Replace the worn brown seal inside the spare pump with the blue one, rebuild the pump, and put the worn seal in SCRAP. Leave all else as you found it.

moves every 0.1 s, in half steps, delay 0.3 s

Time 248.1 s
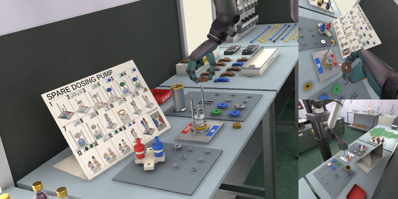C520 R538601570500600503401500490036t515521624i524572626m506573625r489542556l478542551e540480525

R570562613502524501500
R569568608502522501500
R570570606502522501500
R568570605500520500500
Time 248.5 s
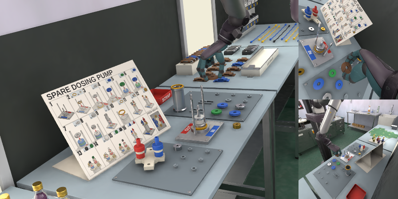C520 R551609591500600503400500508036t515521624i524572626m506573625r489542556l478542551e547490545

R564568601500520500500e560576569
R558562591501518498500
R546548571503514499500
R534534550502510501500
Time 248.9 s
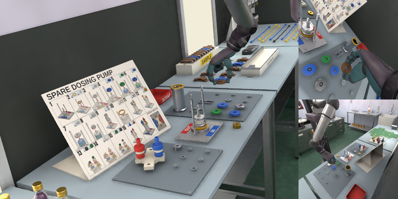C520 R562620609500600503402500519036t515521624i524572626m506573625r489542556l478542551e556503559

R520520529502506501500
hold
hold
hold
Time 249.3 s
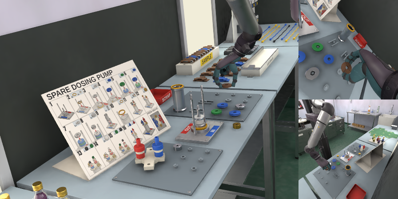C520 R568627618501600503403500525036t515521624i524572626m506573625r489542556l478542551e562509564

hold
R501520498
R501544498
R502562501
R502564501
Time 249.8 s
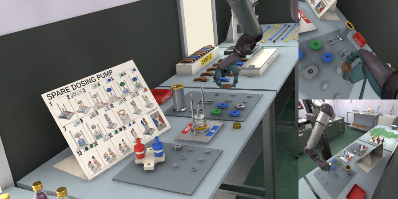C520 R569628619501600503403500526036t515521624i524572626m506573625r489542556l478542551e563511565

R502552501
R501538498
R501526498
R501518498
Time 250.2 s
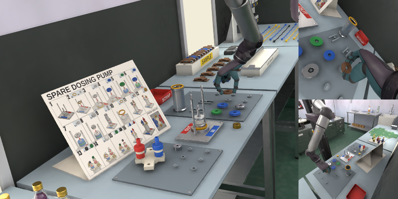C520 R569637620501600503403500526036t515521624i524572626m506573625r489542556l478542551e567519566

R503512499
hold
hold
R501500498
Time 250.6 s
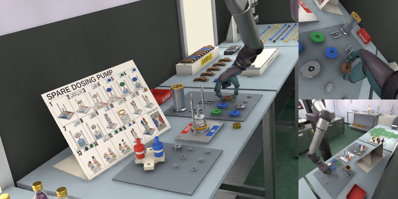C520 R569642620501600503403500526036t515521624i524572626m506573625r489542556l478542551e568522567

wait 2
Rt501506499i500497499m500497499
Rt501500500i500500501m500499500
Rt500498500i500502500m500502500
Rt500496500i500504500m500504500
Rt500492500i500508499m500508500r500499502l500499501
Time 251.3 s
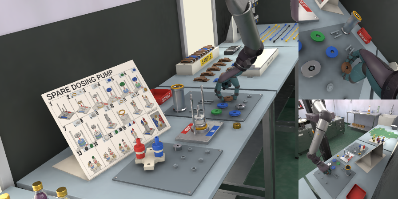C520 R569642620501600503403500526037t515521625i524573625m506573625r489542556l478542551e568522567

Rt500493500i500506500m500506500r501497503l501497503
Rt500496500m500503500r500499506l500499503
Rr500499504l501499505
Rt500501500l501499504
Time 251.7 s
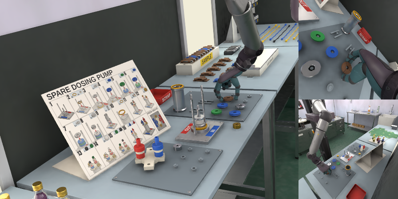C520 R569642620501600503403500526052t515513625i524580625m506581625r490541558l478541553e568522567

Rr500500502l501499504
R501492498r500500502
R501484498r500500502l500500502
R500470496r500500502
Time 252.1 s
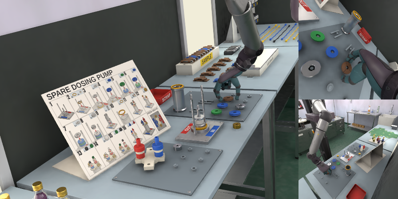C520 R569642620501600503403500526053t515513625i524581626m506581625r490540562l479539558e568522567

R498456492r500500502
R490448476e463458480
R475448454
R464454432
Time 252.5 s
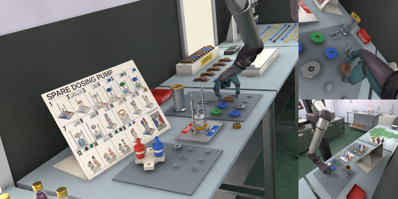C520 R569639620501600503403500526053t515513625i524581626m506581625r490540565l479539560e568521566

R455458421
R458464422
R466470436
R478480456
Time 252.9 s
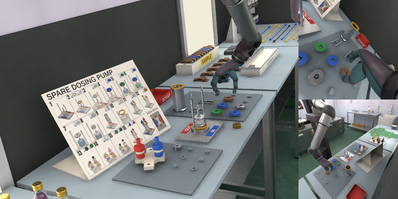C520 R564631611501600504403500526052t515513625i524581626m506581625r490540566l479539560e559511561

R490488476
hold
R500498496
hold
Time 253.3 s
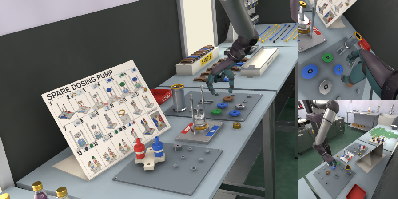C520 R559627603501600504403500526052t515513625i524581626m506581625r490540566l479539560e553506555

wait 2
R501520498
R500540500
R500560500
R501566498
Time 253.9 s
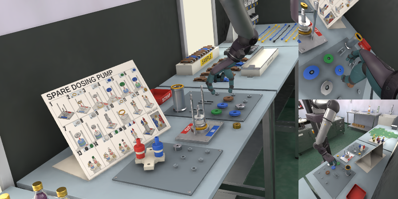C520 R559627602501600503403500526052t515513625i524581626m506581625r490540566l479539560e553506555

R501558498
R503544499t500506500i499494500m500494500e511544501
R503532499t500512500i499488500m500488500
R502524501t500512500i500488500m500488500
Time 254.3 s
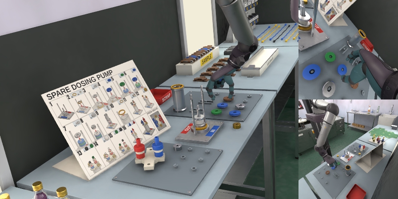C520 R559636602501600503403500526052t515513625i524581626m506581625r490540566l479539560e556514557

Rt500502500i500498500m500499500
R501510498t501506498i500499499m500499499r500500499l500500499
Rt501511497i499497498m500497498r500500497l501500497
Rt501512498i499495499
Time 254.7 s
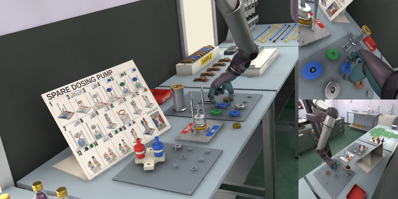C520 R558641602501600503403500526037t515520625i524571626m506572626r490540566l479539560e557518557

Rt501512498m500495499r500500497l501501497
R501500498i499495499r500500497
Rl500500498
Rr500500497l500500498
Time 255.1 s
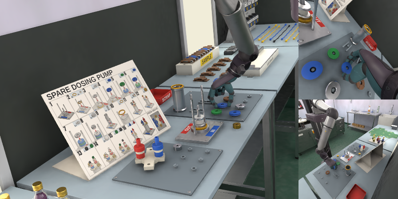C520 R559642602501600503403500526037t515521624i524572625m506573625r490540563l479539557e557518557

R501496498
R501486498r500501497l500501498
R501468498
R498444495r500501498l500501498
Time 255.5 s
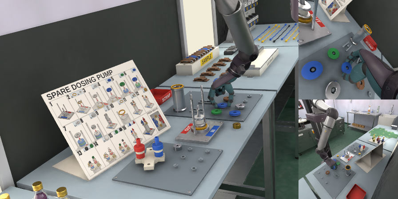C520 R559642602501600503403500526037t515521624i524572625m506573625r490540559l479540554e557518557

R492424485500494500500
R482408465500488500500
R471398448500482500500t501511498r500501499l500501499
R462392432500478500500
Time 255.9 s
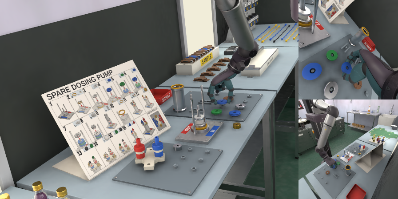C520 R558635602501600503403500525037t515521624i524572625m506573625r490541557l478541552e555512556

R455390423500476500500e454406429
R452392417500474500500r499502499e457406420
R447400409498472499500e463410414
R443412400498470499500e470416413
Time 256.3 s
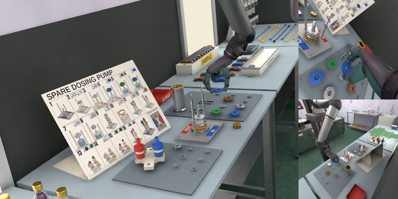C520 R553618593500600504401500515037t515521624i524572625m506573625r490542556l478542551e548497548

R437434390497468501500e471430407
R432458383499466502500
R432478383500466500500
R434492387500468500500
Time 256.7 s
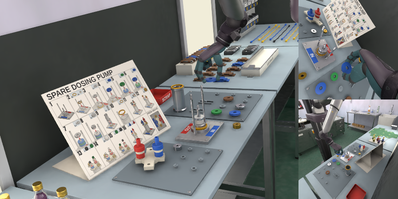C520 R543604577500600504400500499037t515521624i524572625m506573625r490543555l478542551e542483534

R443498403498472499500
R458500422498478499500
R473500449
R488500473499492502500e495500477
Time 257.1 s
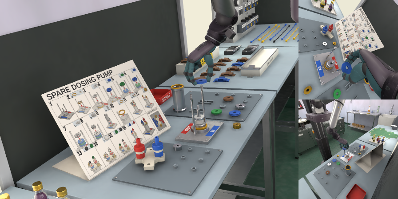C520 R532601559499600504402500481037t515521624i524572625m506573625r490543555l478542551e539478520

R497500489
hold
hold
hold
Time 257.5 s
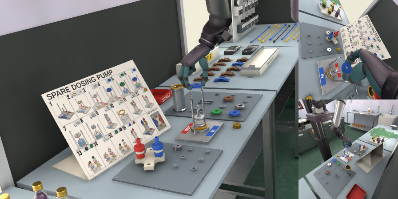C520 R528601553499600503403500475037t515521624i524572625m506573625r490543555l478542551e538477516

R502518501
R502540501
R502564501
R502576501
R504570502
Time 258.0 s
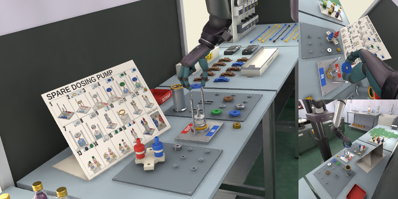C520 R528602553499600503403500474037t515521624i524572625m506573625r490543555l478542551e538478516

R504556500
R503540499
R503530499
R502526501e496526498
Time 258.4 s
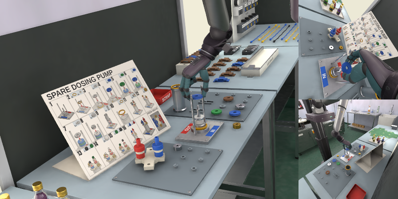C520 R528614553499600503403500474037t515521624i524572625m506573625r490543555l478542551e537489519

R502528501
R502534501
R503538499
R504540500
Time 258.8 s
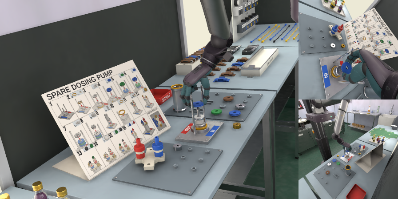C520 R528620553499600503403500474037t515521624i524572625m506573625r490543555l478542551e536494520

R502540501
R502532501
R502522501
R503512499
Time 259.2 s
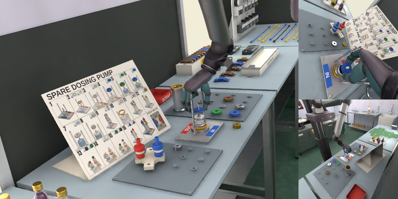C520 R528626553499600503403500474037t515521624i524572625m506573625r490543555l478542551e536500521

hold
hold
hold
Rt500506499i500498500m500497499
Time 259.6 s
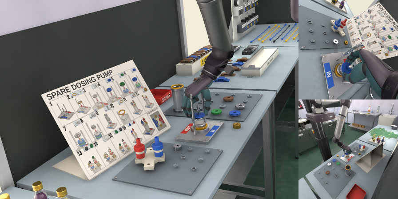C520 R528630553499600503403500474037t515521624i524572625m506573625r490543555l478542551e537502522

Rt500499500i500499500m500499500
Rt500498500i500502500m500502500
Rt500496500i500504500m500504500
Rt500494500i500507500m500507500r500499502l500499501
R502498501m500506500r501496503l501498505
Rt500497500r500499505l500499503
Rm500501500r500499504l501499505
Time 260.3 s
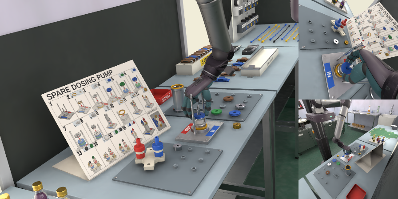C520 R528630553499600503403500474041t515518624i524574625m506575625r490543555l478542551e537502522

Rr500500506l500500503
Rl500500502
R502490501r500500504l500500502
R503476499
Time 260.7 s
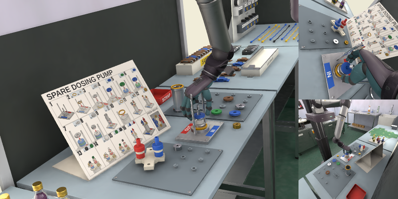C520 R528630553499600503403500474052t515513624i524580625m506581625r490541561l478540556e537502522

R503452499
R503426499i500501500l501499501e497438480
R502404501
R502390501
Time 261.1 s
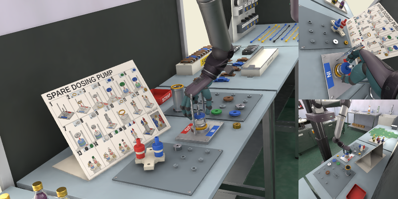C520 R528628553499600503403500474052t515513624i524580625m506581625r490540566l478540559e536499522

R510388510500504500500
R521398528500508500500
R538424555500516500500e518442521
R555454587500524500500e520476552
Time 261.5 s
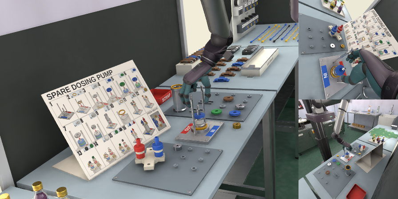C520 R528613553498600503403499474052t515513624i524580625m506581625r490540566l479539559e537485518

R569486608498530499500e518508571
R576510619498536499500e522530589
R573542613500540500500e520552588
R564574596500544500500e518574580
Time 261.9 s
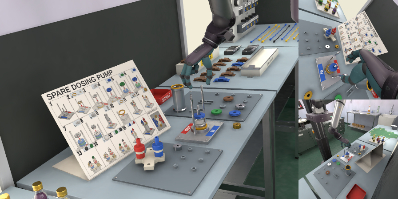C520 R534601562499600504401499484052t515513624i524580625m506581625r490540566l479539559e540479524

R550598575500542500500
R538610555500540500500
R527602538502534501500
R521584525502526501500
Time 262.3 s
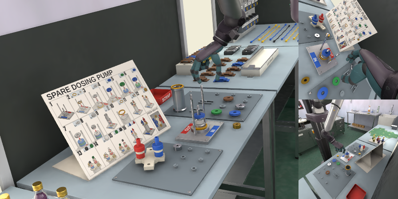C520 R544606578500600503400500503052t515513624i524580625m506581625r490540566l479539559e542485535

R512556516502516501500
R509530509
R504512502
R503504499
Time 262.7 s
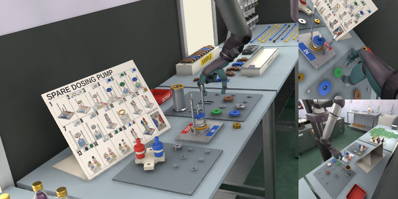C520 R549624586500600503403500523052t515513624i524580625m506581625r490540566l479539559e546501544

hold
hold
R501520498
R501540498
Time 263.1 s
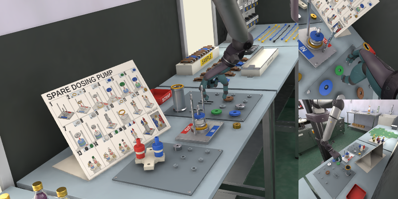C520 R550627587500600503403500526052t515513624i524580625m506581625r490540566l479539559e546502545

R503558499e504554500
R503564499e508560502
R503556499
R503544499t500506500i500494500m500494500
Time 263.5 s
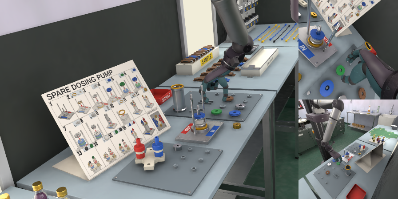C520 R550632587500600503403500526052t515513624i524580625m506581625r490540566l479539559e547507545

R503532499t500512500i500488500m500488500
R503524499t500512500i500488500m500488500
R500516500t500501500i500499500m500499500
R503510499t500504499i499501500m500501499r500500499l500500499
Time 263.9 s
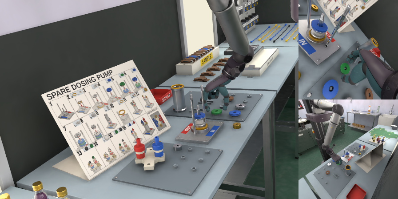C520 R550640587501600503403500526041t515519624i524574625m506575625r490540566l479539559e548514546

Rt501509498i499499499m500499499r500500497l500500497
Ri499497499m500496499
Rt501510498i500494499m500494499r500500497l501501497
Rr500500497
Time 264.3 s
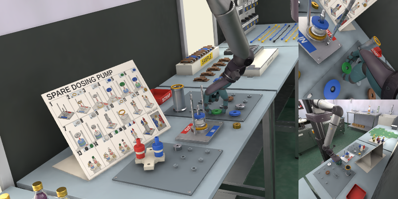C520 R550642587500600503403499526037t515521624i523573625m506573625r490540565l479539558e548516546

Rl501501498
Rr500500497l500500498
R501494498t500508499i499496500l500500498
R501484498t500507499m500496499r500501497l500500498
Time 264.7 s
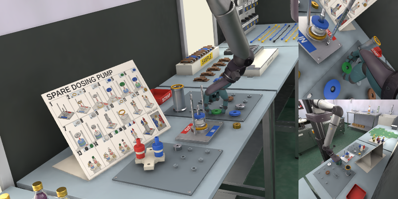C520 R550642587500600503403499526036t515521624i524572625m506573625r490540561l479540555e548516546

R501466498i499497499l500501498
R501444498r500501498
R498420495500494500500r500501499
R492398486500486500500
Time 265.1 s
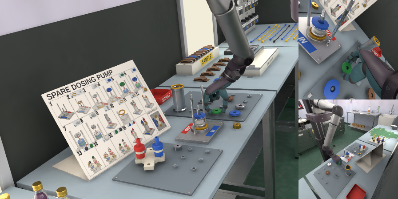C520 R550640587500600503403499526037t515521624i524572625m506573625r490541558l479541552e548514546

R487380477500478500500
R484368471500472500500i500496500r499501499e479394459
R477368458498468499500t501509499m500495499e477394442
R466376441498464499500t501510499i500495500e480398432
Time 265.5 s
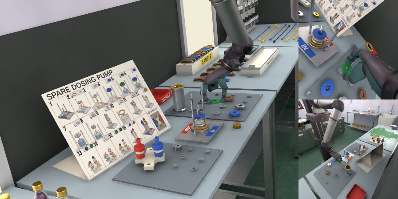C520 R549628586500600504402499521037t515521624i523572625m506573625r490542557l478541552e546506545

R453400420498460499500t501511498i499495499r500501499e482410424
R441432399500460500500t501512498i499494499m500493499e481432414
R435462389500462500500e480454412
R433484388500466500500t500510498i500495499m500494498l500501499e482472415
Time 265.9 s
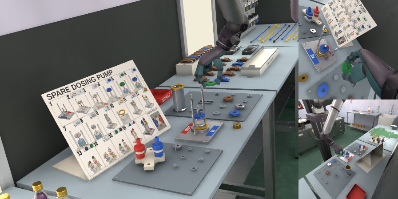C520 R543606577500600504400500501036t515521624i524572626m506573625r490543556l478541551e542485534

R440496401500470500500t500508498i500496499m500495498e486482429
R454500422498478499500e491488445
R470500447498484499500l500499501e493494462
Rt501509499
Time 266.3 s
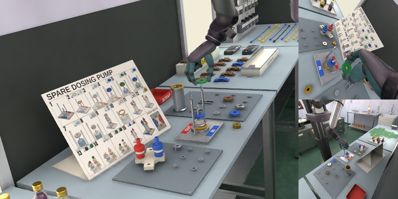C520 R534601561499600504401500483036t515521624i524572625m507572625r490543556l478542551e539479523

R497500489499496502500
hold
hold
hold
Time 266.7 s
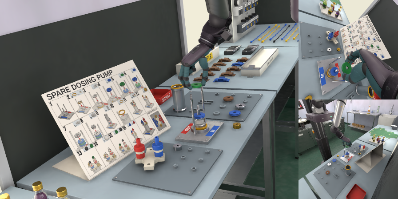C520 R528601553500600503403500474036t515520624i524571625m507572625r490543556l478541551e538477515

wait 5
R504520502
R504544502
R502568501
R502578501
